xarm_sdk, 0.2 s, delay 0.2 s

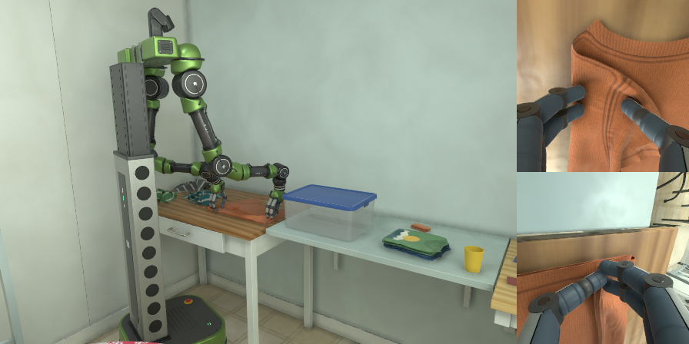R 465 -252 803, -55 -17 -82, -73 -37 57, 0, tips 0 -4 141, 12 5 144, -12 6 144. L 340 70 800, 0 0 -100, 95 32 0, 40, tips 0 29 146, 12 -28 147, -12 -28 147. Base. Camera -574 -1734 1400, 54 82 -20, 83 -55 -2
right.set_servo_cartesian([464.9, -252.3, 803.4, 145.2, 4.5, -66.1])
right.set_gripper_position(0)
right.move_thumb(0.0, -4.3, 141.1)
right.move_index(11.5, 4.5, 143.9)
right.move_middle(-11.5, 5.8, 144.1)
left.set_servo_cartesian([339.8, 69.5, 799.8, 180.0, -0.1, 108.4])
left.set_gripper_position(270)
left.move_thumb(0.0, 29.2, 145.5)
left.move_index(11.5, -27.9, 146.5)
left.move_middle(-11.5, -28.1, 146.6)
base.move(0.0, 0.0, 0.0)

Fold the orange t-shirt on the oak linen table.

right.set_servo_cartesian([461.3, -254.9, 804.3, 145.2, 4.5, -66.1])
right.set_gripper_position(35)
right.move_thumb(0.0, -14.5, 145.4)
right.move_index(11.5, 13.7, 146.1)
right.move_middle(-11.5, 13.9, 146.5)
left.set_servo_cartesian([339.5, 70.0, 797.3, 179.9, -0.1, 108.4])
left.set_gripper_position(280)
left.move_thumb(0.0, 29.5, 145.6)
left.move_index(11.5, -27.5, 146.6)
left.move_middle(-11.5, -28.4, 147.4)
base.move(0.2, 0.1, 0.0)
